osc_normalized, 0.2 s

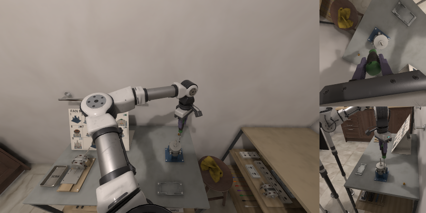R 652 -248 273, 0 0 -100, -54 84 0, 33. Base. Camera 256 -21 713, 79 -19 -58, -23 -97 0

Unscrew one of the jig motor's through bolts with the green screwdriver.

[0.000, -0.001, 0.018, -0.001, 0.000, -0.490, 0.57, 0.000, 0.000, 0.000]
